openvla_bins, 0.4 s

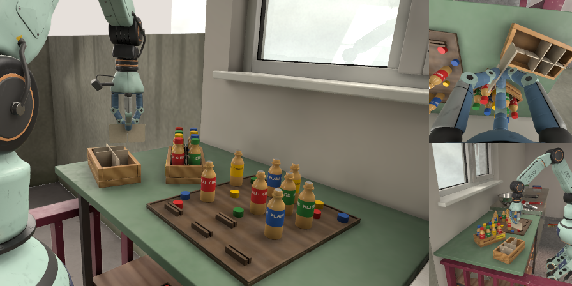R -243 -51 906, -5 97 26, -29 -26 92, 0, tips 0 -9 146, 5 4 146, -6 4 146. Base. Camera 382, 6 -96 -26

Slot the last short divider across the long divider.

91 140 169 130 94 119 35 128 128 128 128 128 128 128 128 128 128 128 128
